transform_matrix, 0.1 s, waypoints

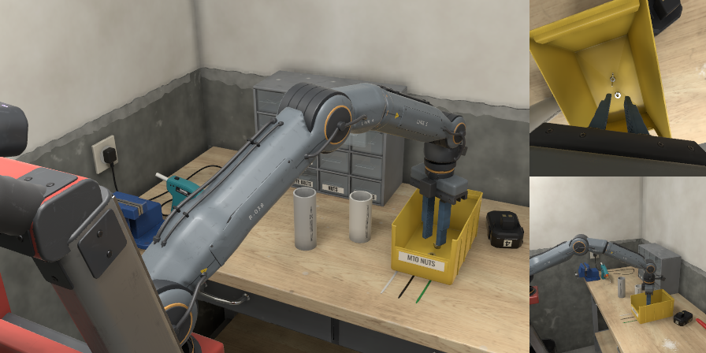R 760 -243 66, 0 0 -100, -43 -90 0, 30. Camera -557 -566 894, 77 45 -45, 49 -87 -5
matrix: 0.901 -0.433 0.002 0.760 -0.433 -0.901 -0.003 -0.243 0.003 0.002 -1.000 0.066; gripper: 0.030

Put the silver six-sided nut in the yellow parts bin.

matrix: 0.901 -0.433 0.000 0.760 -0.433 -0.901 -0.002 -0.243 0.001 0.002 -1.000 0.132; gripper: 0.033
